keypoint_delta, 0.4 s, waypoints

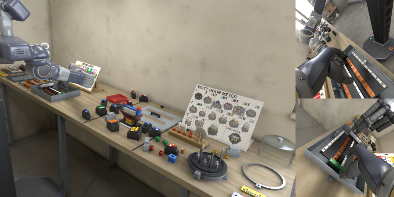R -618 599 1657, -2 100 4, -86 -4 52, 57, tips 14 19 124, 24 91 126, 6 91 125, -10 40 63, -22 40 57. L -742 506 1697, 0 100 0, -63 0 78, 80, tips 15 1 124, 23 -94 126, 7 -94 125, -10 -40 66, -21 -39 60. Base. Camera 658, 3 34 94, 100 -9 0

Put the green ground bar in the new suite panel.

R509506497534501477468500519t505453493i500503500m500503500r500501502l501500501 L502500499502500497497500505t500499500i500500500m500500500r500499499l499500499
